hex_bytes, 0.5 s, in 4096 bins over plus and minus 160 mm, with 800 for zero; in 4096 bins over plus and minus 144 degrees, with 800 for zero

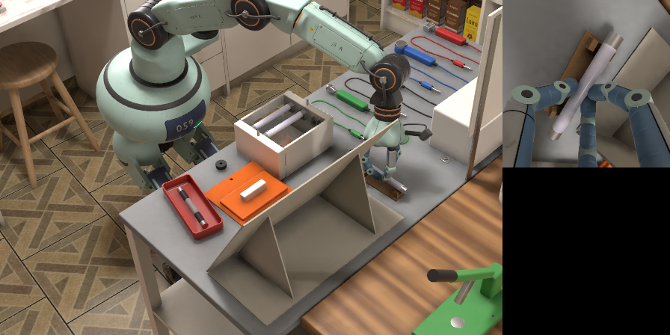R 228 1182 1245, -5 97 -25, -71 -21 -67, 9, tips 0 -19 147, 7 6 143, -7 7 143. Base. Camera 1218, -4 67 74, 100 7 0

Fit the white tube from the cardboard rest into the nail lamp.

63E87D40A8048077EBFFF80080B7F081D7F880E7D77F2803800800800
